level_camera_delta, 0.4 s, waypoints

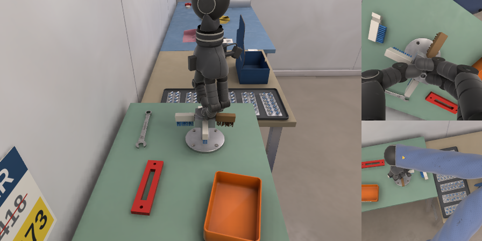R 53 381 557, -1 100 -1, 35 -1 -94, 0, tips 0 -11 159, 15 -2 156, -15 17 161. Base. Camera 1360, -3 59 80, 100 5 0

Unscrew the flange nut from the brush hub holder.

R494499503501410501500t500523482i500489491m500474485 B500500500
